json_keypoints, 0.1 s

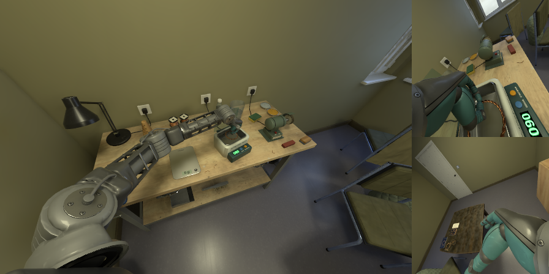R 391 -458 525, 86 -6 -50, -27 -89 -37, 96, tips 15 -12 123, 21 106 124, 4 106 125, -13 107 122. L 689 479 151, 0 0 -100, -98 -22 0, 0, tips 17 -38 106, 19 -52 108, 7 -45 64, -10 -43 56. Base. Head 57 47. Camera 204 67 761, 37 57 -73, 84 -55 0
{"right": {"points": [287.7, -451.7, 585.5, 407.1, -406.8, 546.9, 375.6, -509.9, 504.0], "thumb": [14.9, -12.0, 123.1], "index": [21.1, 105.6, 124.2], "middle": [3.9, 106.3, 125.3], "ring": [-12.6, 106.7, 121.6]}, "left": {"points": [688.4, 479.2, 270.9, 679.1, 476.9, 150.8, 698.7, 481.3, 150.9], "thumb": [17.4, -37.6, 105.9], "index": [19.4, -52.2, 107.6], "middle": [6.8, -44.9, 63.6], "ring": [-10.1, -43.1, 56.2]}, "base": [0.0, 0.0, 0.000], "head": [0.994, 0.816]}

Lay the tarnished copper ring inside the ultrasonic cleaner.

{"right": {"points": [287.7, -451.7, 585.6, 407.1, -406.8, 547.0, 375.6, -509.9, 504.1]}, "left": {"points": [689.1, 482.3, 268.9, 679.8, 480.2, 148.8, 699.6, 484.2, 148.9], "thumb": [20.3, -53.6, 96.0], "index": [22.2, -38.2, 96.6], "middle": [6.7, -45.0, 64.3], "ring": [-10.1, -43.2, 56.2]}, "head": [0.992, 0.815]}
